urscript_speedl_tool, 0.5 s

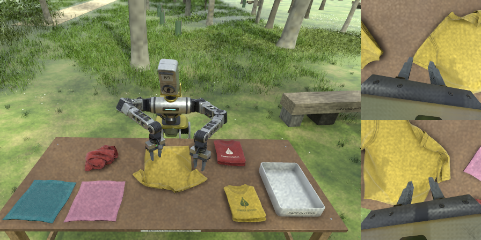R -127 919 1004, 0 100 -3, -79 -2 -61, 40. L 130 931 937, 0 100 -9, -81 6 58, 40. Base. Camera 1803, 1 54 84, 100 -2 0

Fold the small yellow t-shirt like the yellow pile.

speedl(in_tool([-0.067, -0.184, -0.017, 0.03, -0.02, 0.48]), a=5) # right
rq_move(162) # right
speedl(in_tool([-0.044, 0.014, -0.037, -0.02, -0.06, -0.48]), a=5) # left
rq_move(161) # left
set_base([0.000, 0.000, 0.000])
